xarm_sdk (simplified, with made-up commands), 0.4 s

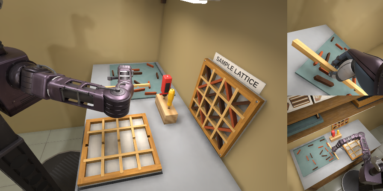R 456 -270 102, 9 6 -99, 80 59 11, 7, tips 13 28 105, 21 47 106, 6 49 105, -8 35 47, -18 35 43. Base. Camera -169 -704 614, 72 33 -61, 45 -89 5
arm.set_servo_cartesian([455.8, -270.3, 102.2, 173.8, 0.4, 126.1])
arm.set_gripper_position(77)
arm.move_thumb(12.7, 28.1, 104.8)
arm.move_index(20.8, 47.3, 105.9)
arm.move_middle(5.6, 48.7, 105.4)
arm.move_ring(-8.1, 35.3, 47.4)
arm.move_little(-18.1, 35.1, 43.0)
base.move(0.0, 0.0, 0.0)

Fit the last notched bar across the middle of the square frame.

arm.set_servo_cartesian([362.7, -315.9, 102.4, 171.7, 0.0, 126.8])
arm.set_gripper_position(0)
arm.move_thumb(14.4, 42.2, 100.2)
arm.move_index(18.5, 39.6, 102.9)
arm.move_middle(4.4, 42.7, 102.1)
arm.move_ring(-8.2, 34.6, 47.9)
arm.move_little(-17.7, 34.7, 43.4)
base.move(0.1, 0.1, 0.0)
